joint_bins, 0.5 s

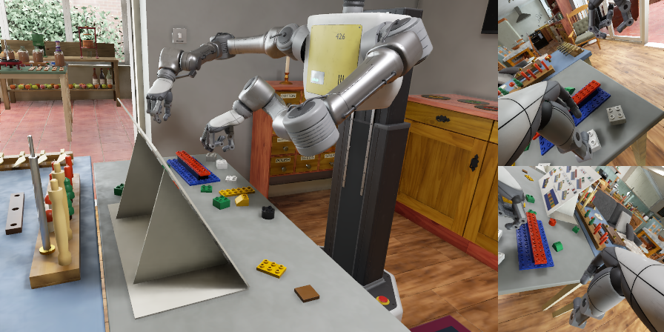R joints 26 84 -37 125 75 -46 8, 549 -379 114, 0 0 -100, 77 64 0, 15, tips 16 28 122, 17 73 124, 7 47 80, -11 44 71. L joints 60 18 -87 123 19 -89 101, 444 -155 56, -4 -14 -99, -95 30 -1, 15, tips 16 -28 122, 18 -73 124, 7 -47 80, -11 -44 71. Torso joints 669. Base. Camera 985 863 414, -52 -79 -33, -85 53 5

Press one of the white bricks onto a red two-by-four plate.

128 128 128 128 128 128 128 37 128 128 128 128 128 128 128 128 128 128 128 128 122 130 123 128 120 133 127 38 128 128 128 128 128 128 128 128 128 128 128 128 128 128 128 128
